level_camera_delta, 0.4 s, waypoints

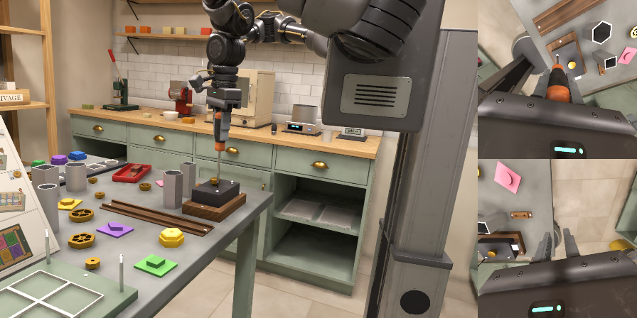R -60 205 1240, 0 100 0, 21 0 98, 24. L -35 164 907, 0 100 0, -46 0 89, 29. Base. Camera 388, 2 24 97, 100 -7 0

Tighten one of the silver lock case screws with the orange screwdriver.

R500500500500502500500 L500500500500390500471 B500500500
